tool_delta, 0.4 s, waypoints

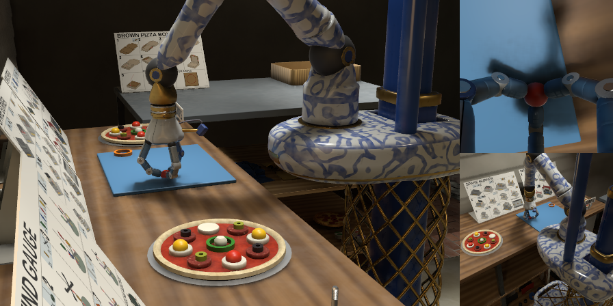R -157 435 1326, 0 100 1, -49 1 -87, 22, tips 0 -19 131, 16 9 132, -17 9 132. Base. Camera 459, 0 27 96, 100 1 0

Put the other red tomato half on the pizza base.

R500500477500500500485t500503498i495498497m505497497
